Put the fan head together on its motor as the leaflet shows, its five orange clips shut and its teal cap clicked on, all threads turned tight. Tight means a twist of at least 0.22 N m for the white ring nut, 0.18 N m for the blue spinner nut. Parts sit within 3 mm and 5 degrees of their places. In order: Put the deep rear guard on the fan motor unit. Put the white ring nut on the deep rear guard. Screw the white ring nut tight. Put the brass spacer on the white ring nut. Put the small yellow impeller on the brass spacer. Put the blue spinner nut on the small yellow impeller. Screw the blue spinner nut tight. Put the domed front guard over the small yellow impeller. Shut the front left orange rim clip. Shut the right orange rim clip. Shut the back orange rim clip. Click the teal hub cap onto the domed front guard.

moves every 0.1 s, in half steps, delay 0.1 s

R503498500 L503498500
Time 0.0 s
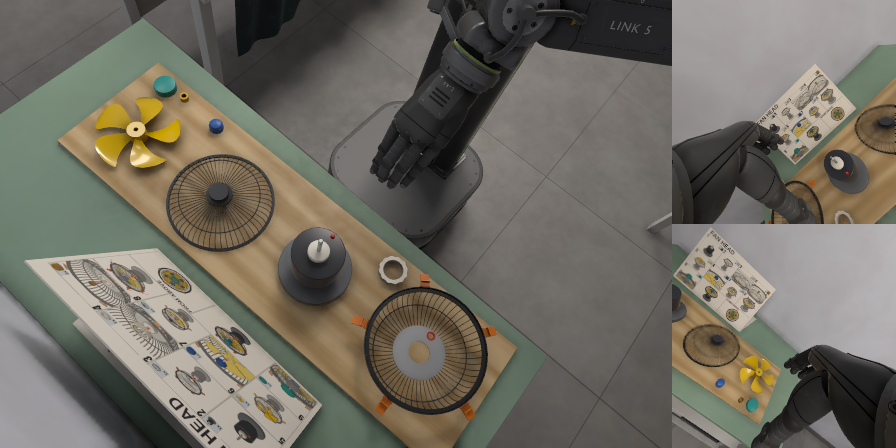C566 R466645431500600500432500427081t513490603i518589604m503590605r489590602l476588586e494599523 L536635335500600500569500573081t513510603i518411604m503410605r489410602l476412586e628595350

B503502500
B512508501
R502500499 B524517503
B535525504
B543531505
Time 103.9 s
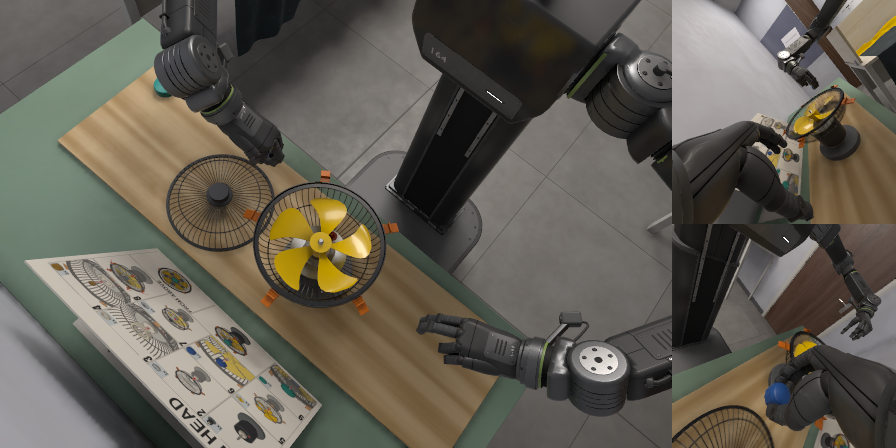C566 R491688357500600500594500467022t513520604i519555605m505555605r491536547l482535542e465644436 L559683285464592513586539466070t513502605i520420605m505420606r492466555l482467550e661640298

R590482380500454500500e514440330 Le499500498
R589492378498454501500t500522493m500490496e531446330
R588498381498454501500e549452331
R581508388498456501500e561466342
R571516405498458501500e566478360
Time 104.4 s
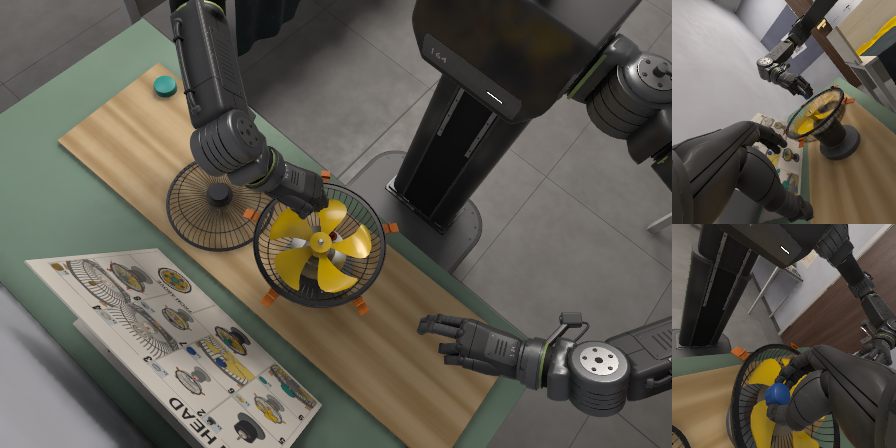C566 R507686336500600500600500495022t512520604i519555605m505555605r491536547l482535542e468636409 L560683285464592513586539467070t513502605i520420605m505420606r492466555l482467550e662640298

R550516434497470499500e552488403
Re531494447
hold
hold
hold
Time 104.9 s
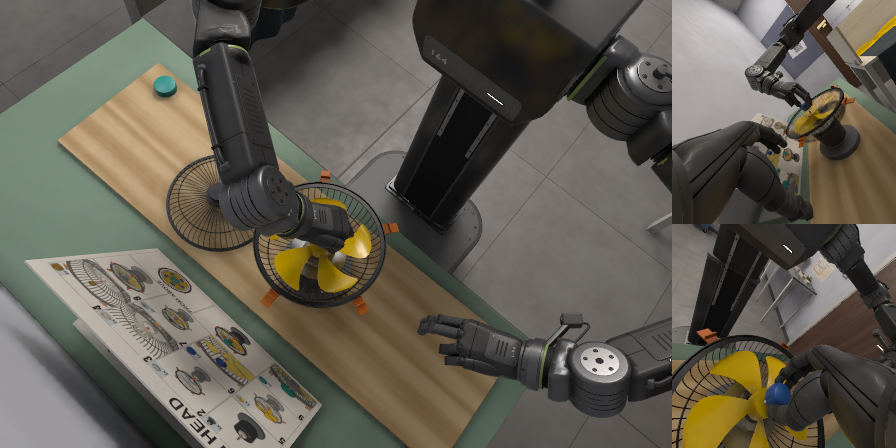C566 R514688325500600500599500511022t511520604i519555605m505555605r491536547l482535542e477632391 L560683284464592513586539467070t513502605i520420605m505420606r492466555l482467550e662640298

R501500502498500501500
R501500502t503522493
hold
hold
R498502504
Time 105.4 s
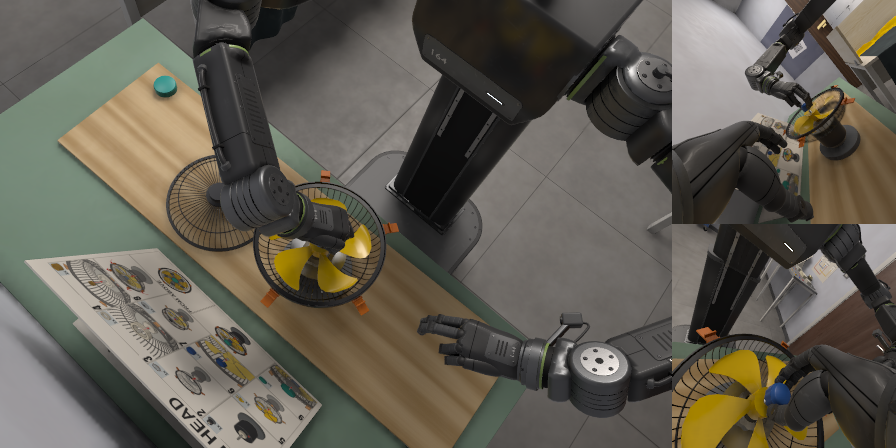C566 R515688325500600499599500511022t512520604i519555605m505555605r491536547l482535542e477632391 L560683284464592513586539467070t513502605i520420605m505420606r492466555l482467550e662640298

R497506502
R497508502
R498510501
R499510503
R499510503
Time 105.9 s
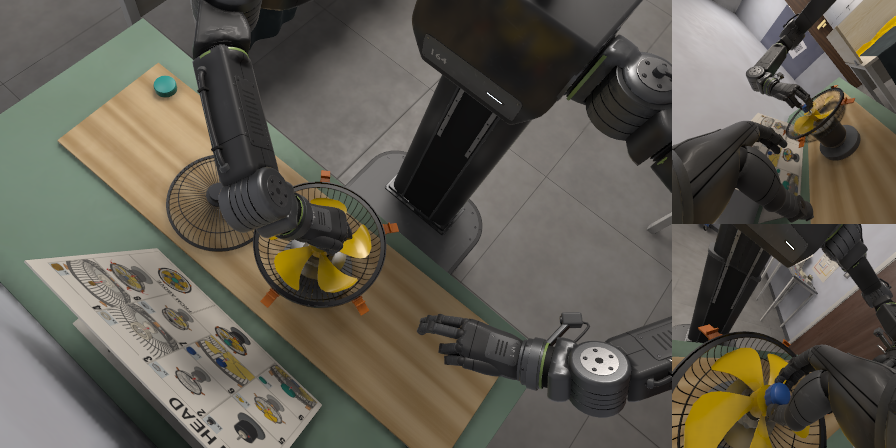C566 R514690325500600499599500511022t512520604i519555605m505555605r491536547l482535542e477633391 L560683284464592513586539467070t513502605i520420605m505420606r492466555l482467550e662640298

R501510504
R501508504
R499508503
hold
hold
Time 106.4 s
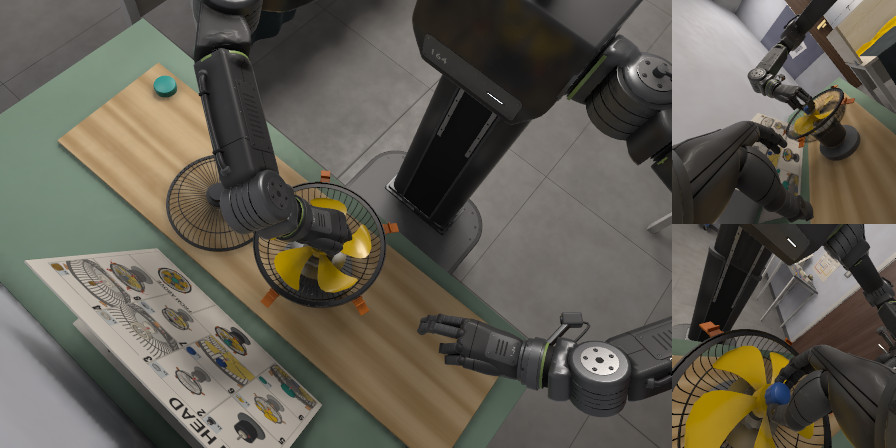C566 R514692325500600499599500511022t512521604i520555606m505555605r491536547l482535542e477634391 L560683285464592513586539467070t513502605i520420605m505420606r492466555l482467550e662640298

hold
R498502501500544500500
R498502501500590500500e468478559
R498502501500628500500
R498500501500644500500t502521493i498487496e473424577
R498500501499644498500
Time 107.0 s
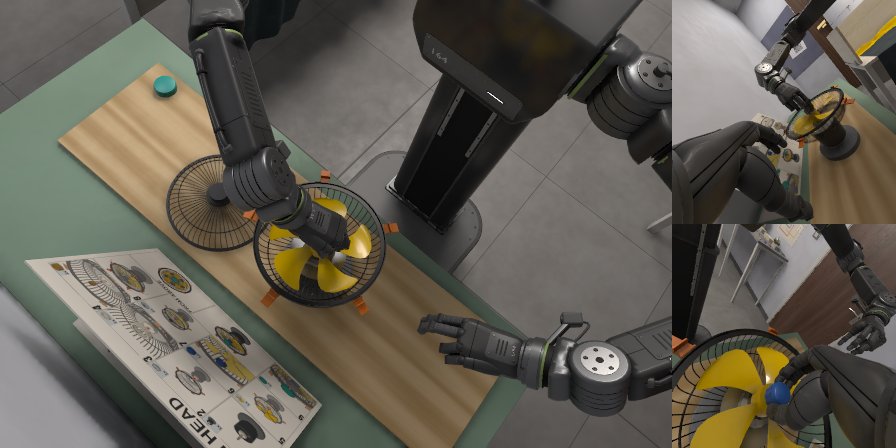C566 R514692325498600500594502467022t513521604i520556606m505555605r491536547l482535542e474631397 L560683285463592513586539466070t513502605i520420605m505420606r492466555l482467550e661640298

R500502500496638498500e538348513
R500500500495614496500
R497500502495586496500
R496500505498560497500i499490496m500492497e601374453
R497500507501548497500e569426467
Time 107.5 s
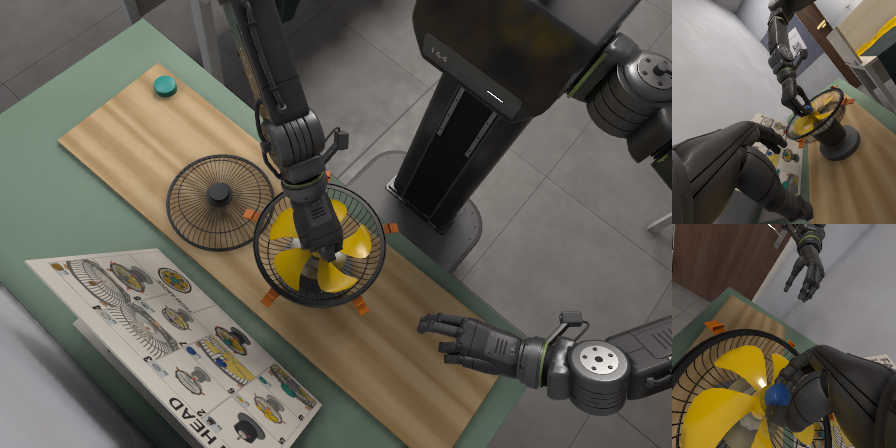C566 R514692324499600500542500409022t513519604i519554605m505553605r491536547l482535542e480605400 L559683285464592513586539466070t513502605i520420605m505420606r492466555l482467550e661640298

R499500506502542499500e512486496
R498500504502540499500
R498500504500540500500
R498500504498546501500e450560520
R498502504498574501500e449576511
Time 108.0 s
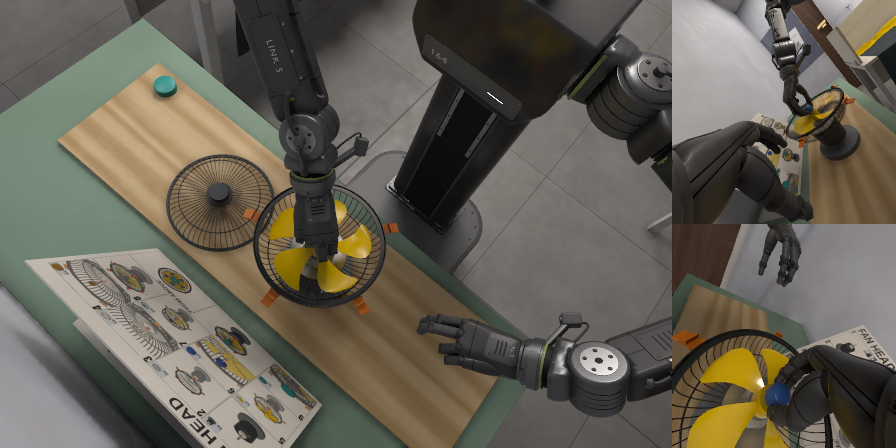C566 R514692324500600501516501401022t512520604i520555605m505555605r491536547l482535542e485599399 L559683285464592513586539466070t513502605i520420605m505420606r492466555l482467550e661640298

R497500502498606501500
R497500502498634501500
R497500502498646501500e542518420
R497500502498652501500e566502406
R498500504499652503500e595478398
